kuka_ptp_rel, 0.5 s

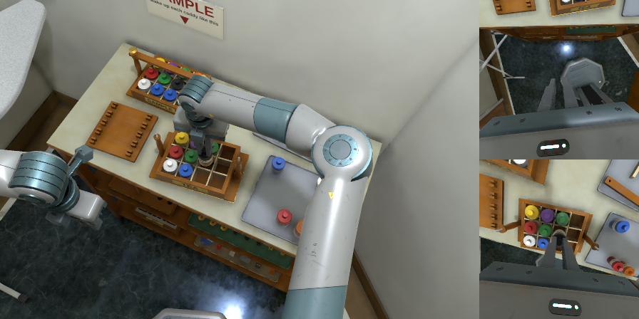R joints 106 15 -111 86 -73 75 -105, 649 -40 137, 0 -1 -100, -17 -98 1, 14. L joints 111 45 -87 137 -68 91 -100, 393 181 247, 0 0 -100, -23 -97 0, 17. Torso joints 659. Base. Camera 175 -137 1087, 43 0 -90, 7 -100 3

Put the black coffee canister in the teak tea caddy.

R: PTP_REL {A1 -0.12, A2 0.09, A3 -0.01, A4 -0.04, A5 -0.11, A6 -0.01, A7 -0.10}
R: GRIP(0.0)
L: PTP_REL {A1 -0.03, A2 0.04, A3 -0.01, A4 -0.03, A5 -0.02, A6 0.01, A7 -0.07}
